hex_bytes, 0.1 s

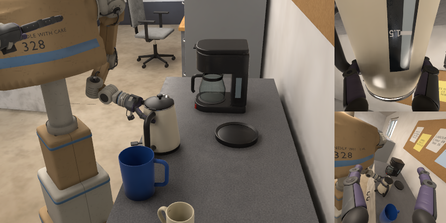R -350 211 908, 43 7 90, 84 -38 -38, 126, tips 0 -74 146, 0 74 147. L -58 631 1194, 90 21 -39, 40 0 92, 120, tips 0 69 147, 0 -67 147. Camera 784, -2 46 89, 100 4 0

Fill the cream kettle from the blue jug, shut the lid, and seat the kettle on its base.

8008008008008008000008008008008008008007B68158147FE7E48042CB800800800800800800
